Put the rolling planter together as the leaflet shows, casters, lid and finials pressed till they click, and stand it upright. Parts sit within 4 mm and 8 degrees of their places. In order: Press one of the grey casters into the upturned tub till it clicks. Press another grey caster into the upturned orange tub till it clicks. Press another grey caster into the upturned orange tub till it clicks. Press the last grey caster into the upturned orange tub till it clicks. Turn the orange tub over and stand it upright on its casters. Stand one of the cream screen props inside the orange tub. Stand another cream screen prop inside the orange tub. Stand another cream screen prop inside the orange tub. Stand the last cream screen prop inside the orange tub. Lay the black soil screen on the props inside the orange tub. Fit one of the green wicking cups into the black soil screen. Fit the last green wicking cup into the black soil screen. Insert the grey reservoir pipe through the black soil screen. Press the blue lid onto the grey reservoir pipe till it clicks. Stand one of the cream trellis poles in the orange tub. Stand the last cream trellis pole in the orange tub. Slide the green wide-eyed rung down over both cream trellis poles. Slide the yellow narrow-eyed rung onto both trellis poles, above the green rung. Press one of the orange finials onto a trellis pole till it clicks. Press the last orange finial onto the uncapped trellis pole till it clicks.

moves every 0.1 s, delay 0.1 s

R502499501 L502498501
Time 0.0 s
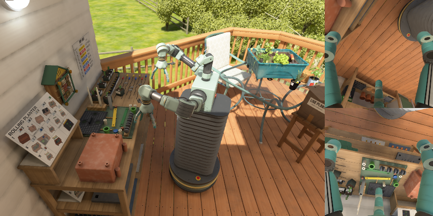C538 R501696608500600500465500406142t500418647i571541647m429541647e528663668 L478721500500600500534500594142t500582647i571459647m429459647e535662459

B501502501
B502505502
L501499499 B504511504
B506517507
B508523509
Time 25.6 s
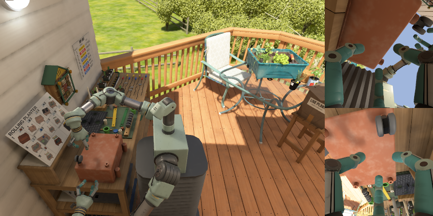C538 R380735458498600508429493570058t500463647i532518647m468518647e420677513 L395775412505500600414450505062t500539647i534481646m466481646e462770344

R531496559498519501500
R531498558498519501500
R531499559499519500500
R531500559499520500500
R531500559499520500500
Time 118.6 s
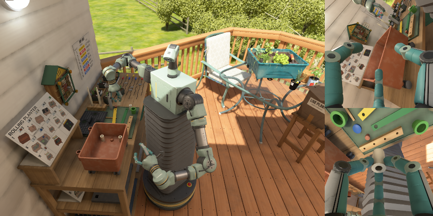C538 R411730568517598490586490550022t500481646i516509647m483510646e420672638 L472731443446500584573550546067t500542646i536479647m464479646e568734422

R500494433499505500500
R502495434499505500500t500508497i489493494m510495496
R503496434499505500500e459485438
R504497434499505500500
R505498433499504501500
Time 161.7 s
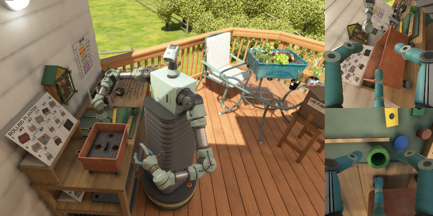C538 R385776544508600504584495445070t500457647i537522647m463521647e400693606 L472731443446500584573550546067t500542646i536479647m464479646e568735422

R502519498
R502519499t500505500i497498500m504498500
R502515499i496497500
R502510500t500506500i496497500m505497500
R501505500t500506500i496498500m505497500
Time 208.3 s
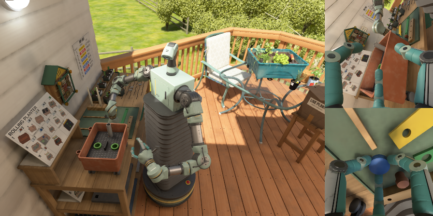C538 R403794549501600500589499546035t500475646i523513646m477513646e409715616 L466731454451500587575550542067t500542646i536479647m464479646e561734428

R501488500
R500477500500500501500
R500467501501500502500
R501456500501500503500
R501449500502500503500
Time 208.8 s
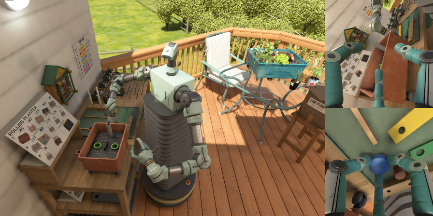C538 R403784548499600501589501546035t500475646i523513646m477513646e407710617 L466731454451500587575550542067t500542646i536479647m464479646e561734428

R502442499502500503500
R502436498503500503500
R502433495503500504500
R503432493503500504500
R504432489504500504500
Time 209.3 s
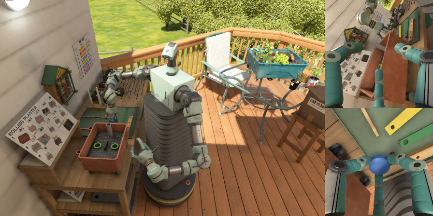C538 R403757547493600504589505546035t500475646i523513646m478513646e401697615 L466731454451500587575550542067t500542646i536479647m464479646e561734428

R505434484504500504500
R506437475503500504500e479462460
R507443467503500504500e480459450
R509452456503500504500e482458438
R511463447503500504500e487460428
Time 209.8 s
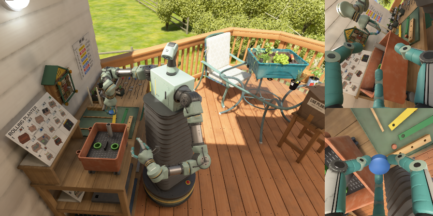C538 R405733537487599508589508546035t500475646i523513646m478513646e394685602 L466731454451500587575550542067t500542646i536479647m464479646e561734428

R513475440503500504500e492466424 Le497502501
R513484439503500504500
R512494443503500504500e504482431 Le496503500
R511500450502500503500e507488441
R508506463501500503500
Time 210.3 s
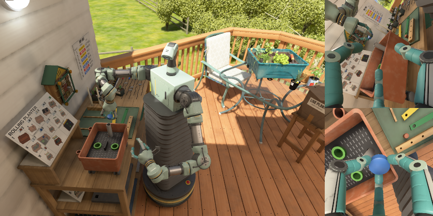C538 R410725510481597514588511546035t500475646i523513646m478513646e392670566 L466732454451500587575550543067t500542646i536479647m464479646e561735428

R505511476
R503510488
hold
hold
hold
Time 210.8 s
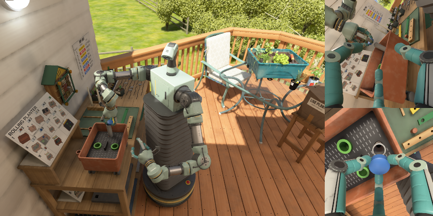C538 R411729503480597514588512546035t500475646i523513646m478513646e394671559 L466731454451500587575550542067t500542646i536479647m464479646e561735428

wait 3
R500499502
R500500503
Ri486494495m513494495
hold
hold
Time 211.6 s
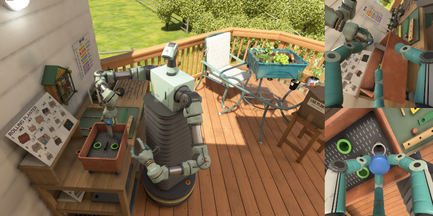C538 R411729503480597514588512546035t500476646i523513646m478513646e393671559 L466731454451500587575550542067t500542646i536479647m464479646e561735428

R496501504501500500500
R491503507
R489505508502500499500
R490507508
R493508506
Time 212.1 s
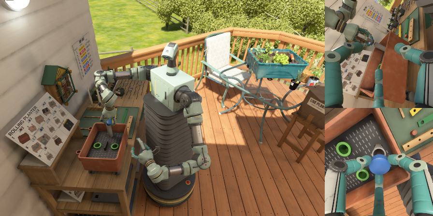C538 R409730505480597515588511547035t500476646i523513646m478513646e393671561 L466731454451500587575550542067t500542646i536479647m464479646e561735428

R496509504
R499507502
R500506501
R499503502
R497502504
